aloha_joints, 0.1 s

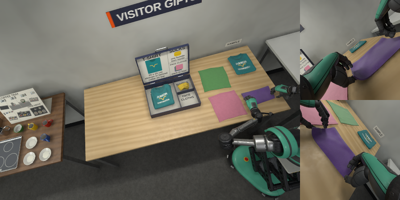R joints 66 53 -57 130 50 -80 44, 466 -101 846, -3 -2 -100, 91 41 -4, 26, tips 15 26 124, 21 67 125, 4 67 125, -12 68 121, -28 70 109. L joints 58 68 -75 143 -11 -62 83, 473 115 840, 52 -13 -84, -82 18 -54, 26, tips 15 -26 124, 21 -67 126, 4 -67 125, -13 -67 122, -27 -69 109. Torso joints 166. Base. Camera -54 878 2270, 48 4 -87, -21 -96 -16
[1.009, 1.184, -1.317, 2.503, -0.187, -1.083, 1.455, 0.28, 0.015, -0.026, 0.124, 0.021, -0.067, 0.126, 0.004, -0.067, 0.125, -0.013, -0.067, 0.122, -0.027, -0.069, 0.109, 1.145, 0.925, -0.993, 2.271, 0.868, -1.390, 0.760, 0.27, 0.015, 0.026, 0.124, 0.021, 0.067, 0.125, 0.004, 0.067, 0.125, -0.012, 0.068, 0.121, -0.028, 0.070, 0.109, 0.166, 0.000, 0.000, 0.000]

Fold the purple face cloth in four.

[1.008, 1.178, -1.318, 2.502, -0.187, -1.087, 1.453, 0.28, 0.015, -0.026, 0.124, 0.021, -0.067, 0.126, 0.004, -0.067, 0.125, -0.013, -0.067, 0.122, -0.028, -0.069, 0.110, 1.134, 0.925, -0.997, 2.295, 0.826, -1.401, 0.814, 0.27, 0.015, 0.027, 0.124, 0.021, 0.067, 0.125, 0.004, 0.067, 0.125, -0.013, 0.068, 0.121, -0.028, 0.070, 0.109, 0.166, 0.000, 0.000, 0.000]
